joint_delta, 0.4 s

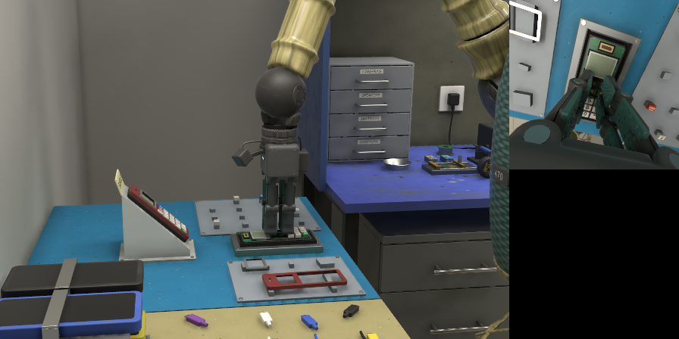R joints 148 2 23 124 -28 -30 42, 581 -54 43, 1 0 -100, 3 -100 0, 16. Torso joints 524. Camera 753 1124 440, -11 -96 -25, -99 11 0

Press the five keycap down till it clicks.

R504502501502501497499484
